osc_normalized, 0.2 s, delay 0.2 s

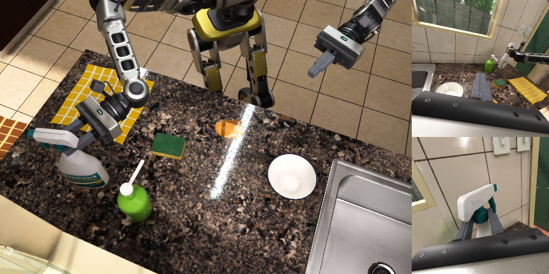R 481 -694 265, 35 -94 0, -94 -35 0, 32. L 537 -73 295, 35 -92 -17, -93 -36 0, 0. Camera 921 -533 947, -43 19 -88, 39 92 1

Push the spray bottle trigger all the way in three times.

[0.006, 0.001, -0.083, 0.000, 0.000, 0.000, 0.99, 0.000, 0.000, 0.000, 0.000, 0.000, 0.000, 1.00]
